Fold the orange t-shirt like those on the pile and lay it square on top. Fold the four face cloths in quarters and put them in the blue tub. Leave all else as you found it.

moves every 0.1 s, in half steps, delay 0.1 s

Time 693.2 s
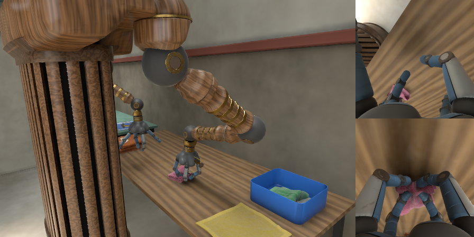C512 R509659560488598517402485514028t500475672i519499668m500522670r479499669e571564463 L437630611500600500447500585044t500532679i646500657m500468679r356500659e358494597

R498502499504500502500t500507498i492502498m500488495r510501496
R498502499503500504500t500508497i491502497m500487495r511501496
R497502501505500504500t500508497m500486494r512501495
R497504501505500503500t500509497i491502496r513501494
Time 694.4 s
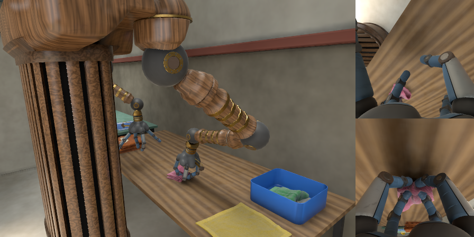C512 R507659562480594527404477512022t500479674i516498671m499520674r481500673e572568456 L437630611500600500447500585044t500532679i646500657m500468679r356500659e358494597

R497506501t500511494
R497508501t500512494i486502493m501480489r518500490
R496508503
R495508502
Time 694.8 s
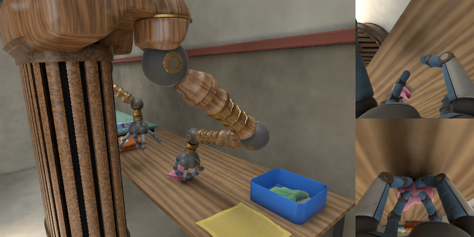C512 R507659563480594527404476512022t500479675i515498672m499520675r481500674e572568456 L437630611500600500447500585044t500532679i646500657m500468679r356500659e358494597

Ri486502492
Rt500512493r519500489
hold
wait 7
R495496502e500492509
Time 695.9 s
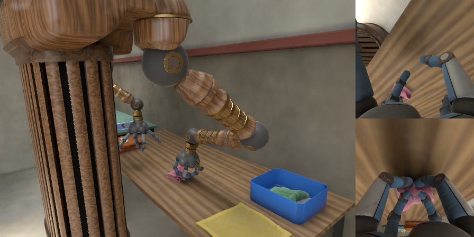C512 R507659563480594528404476512021t500479675i515498672m499520675r481500674e571568456 L437630611500600500447500585044t500532679i646500657m500468679r356500659e358494597

R493484505e502488514
R491472509e504486515
R492460507t500507496i492502496m501487493r512500494e507482512
R496450503t500502500i500502501m501494498r504500499
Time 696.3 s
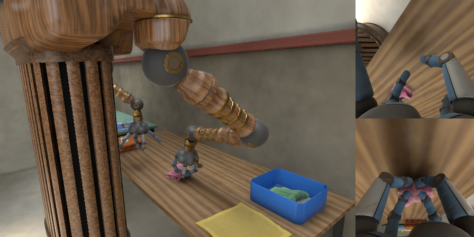C512 R505655565480594527404476512021t500479675i515498672m499520675r481500674e572566458 L437630612500600500447500585044t500532679i646500657m500468679r356500659e358494597

R498448499
R504448500i498502500m501493497
R509446500t500505498m501492496r507500497
R510450498i496502499m501491496
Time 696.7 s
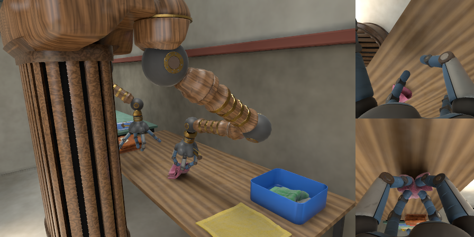C512 R506643566480594528404476512024t500478677i517498674m499521677r480500675e575562459 L437630611500600500447500585044t500532679i646500657m500468679r356500659e358493597

R511456496
R512464497t500505498
R511472496i496502498
R508484497r507500497
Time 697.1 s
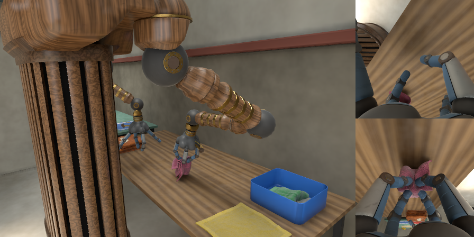C512 R508634565480594527404476512023t500479677i517498674m499521677r480500676e578558459 L437630611500600500447500585044t500532679i646500657m500468679r356500659e358493597

R504496497m501491495
hold
hold
hold
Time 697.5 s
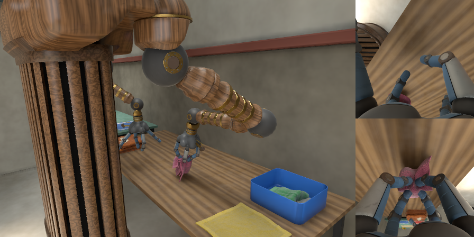C512 R509633565480594527404476512023t500479677i516498674m499521677r481501676e579557459 L437630611500600500447500585044t500532679i646500657m500468679r356500659e358494597

hold
hold
hold
R505494494500506500500e506494496
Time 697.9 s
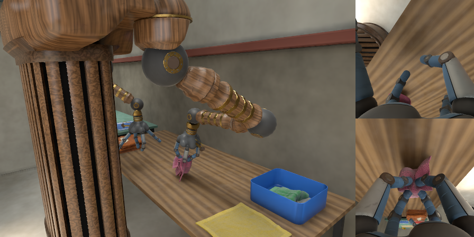C512 R509633565480594527404476512023t500479677i516498674m499521677r481501676e579557459 L437630611500600500447500585044t500532679i646500657m500468679r356500659e358493597

R509488491502510501500
R512486488502514501500
R513486486500516500500
R515484487500516500500
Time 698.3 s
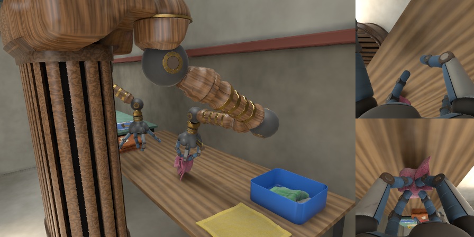C512 R511630564482594529405476520023t500479677i516498674m500521677r481501676e580557456 L437630611500600500447500585044t500532679i646500657m500468679r356500659e358494597

R518484486503518499500r507499497
R519482485503520499500
R521482484502522501500
R521480484502522501500i495502499m500490496
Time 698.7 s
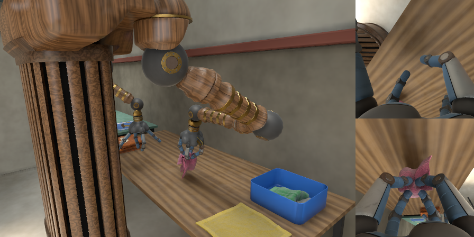C512 R515626562486593533409475533023t500479677i516498674m500521677r481501676e582558452 L437630611500600500447500585044t500532679i646500657m500468679r356500659e358494597

R523480485500524500500
R524480483500524500500t500506497i495503498
R525480481502526501500m500490495r507499497
R528480480503528499500e507502477
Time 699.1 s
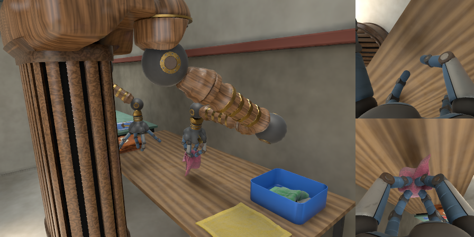C512 R521622558492593535416475548022t500479677i516497675m500521677r481502676e583559447 L437630611500600500447500585044t500532679i646500657m500468679r356500659e358494597

R528478478503528499500
R533480478501528498500i495503498r507498496
R533480478502530501500
R533480478502530501500
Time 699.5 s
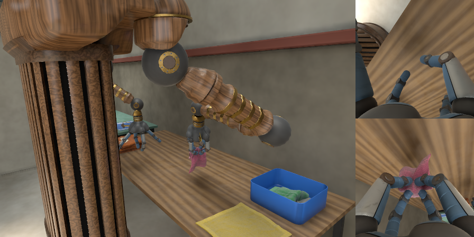C512 R528617554500593538428474565022t500479677i516496675m501521677r482502676e584560442 L437630611500600500447500585044t500532679i646500657m500468679r356500659e358494597

R533480478502532501500
R536482477501532498500
R536484475501532498500
R539484475503534499500t500508496i492504496m499487493r509498495
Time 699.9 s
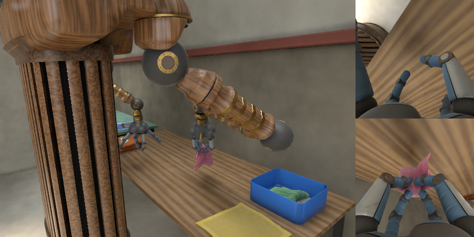C512 R536613550509592538446473579022t500479677i516496675m501520677r482502676e584563437 L437630611500600500447500585044t500532679i646500657m500468679r356500659e358494597

R540484473503534499500t500506498i495504498m499490495r507498497e501506485
R542484474502534496500t500507497i494504497m499489494r508498496
R545484475502536496500t500506497i495504498m498490495r507497497
R545484475502536496500t500507496i493504496m498488494r508497495
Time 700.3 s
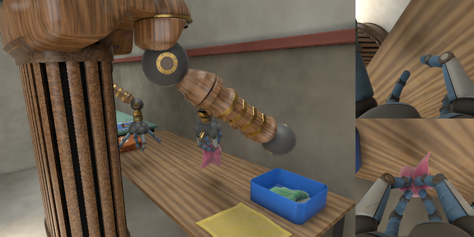C512 R545609545519591536468471590021t500479677i516496675m502520677r483503676e584565432 L437630611500600500447500585044t500532679i646500657m500468679r356500659e358494597

R546486474501536498500t500509495i490504495m498485492r511497494
R549486473501536498500t500511494i487504493m498483490r514497492
R549486473502536496500t500510495i489505495m498485492r511497494
R549486473502536496500t500507497i493505497m497489495r507497497e498500495
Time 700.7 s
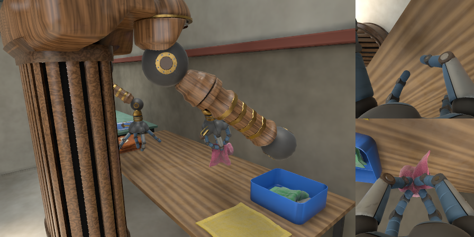C512 R556606540529591530493471595020t500480677i516495675m503519677r484503675e583567429 L437630611500600500447500585044t500532679i646500657m500468679r356500659e358494597

R545486475502534496500t500509495i490505495m497487493r510497495e500500496
R530492484502522496500t500508496i491505496m497488494r509497496
Ri492505497r508497496
Rt500510495i489505495m497486492r511497494
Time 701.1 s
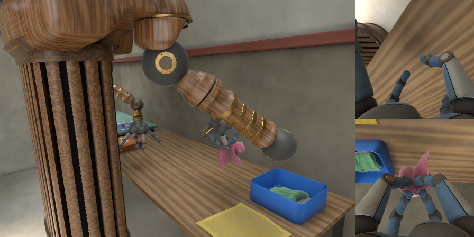C512 R564603535536590525511469595020t500480677i516495675m503519677r484503676e583568428 L437630611500600500447500585044t500532679i646500657m500468679r356500659e358494597

Rt500512494i486505493m497483490r514497492
Rt500514492i483505491m497480488r516497490
R505500494500504500500t500515491i481505489m497477486r519496488
R523496485501518498500t500517490i478505487m497475485r521496487
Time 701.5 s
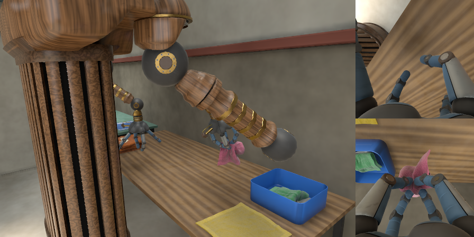C512 R565603535537590524511470595019t500481677i516495675m503519677r484504675e583568428 L437630611500600500447500585044t500532679i646500657m500468679r356500659e358494597

R541492475501532498500e503498495
R550492471503536499500i479505487e519476494
R551492469504536497500t500514492i482505490m496479488r517496490e535454492
R551494469502536496500t500512493i485505492m496482490r514496492e540444495
